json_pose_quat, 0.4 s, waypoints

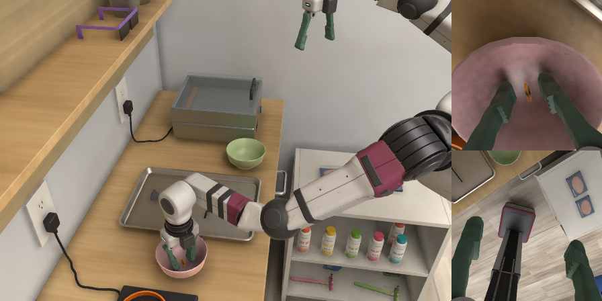R 527 8 1336, 0 0 -100, 0 -100 0, 100. L 416 529 905, 0 0 -100, 1 -100 0, 30. Camera -243 862 1798, 65 -47 -60, -59 -81 0
{"right": {"position": [0.527, 0.008, 1.336], "rotation": [0.000, 1.000, 0.000, 0.000], "gripper": 0.100}, "left": {"position": [0.416, 0.529, 0.905], "rotation": [0.000, -1.000, -0.003, 0.002], "gripper": 0.030}}

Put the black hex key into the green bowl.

{"left": {"position": [0.418, 0.530, 0.925], "rotation": [-0.002, -1.000, -0.003, -0.001]}}
